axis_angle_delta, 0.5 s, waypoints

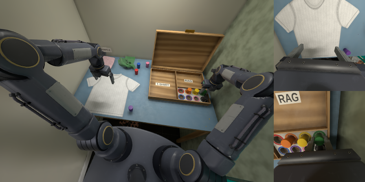R 586 -343 48, 0 0 -100, 16 -99 0, 31. L 389 352 174, 0 0 -100, 0 -100 0, 110. Base. Head 17 57. Camera 40 21 706, 52 16 -84, 29 -96 0

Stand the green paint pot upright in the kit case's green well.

right position: 0.0 0.1 0.0; gripper: 4.6
left position: 0.0 0.0 0.0; rotation: 0.05 -1.00 -0.03 0.1
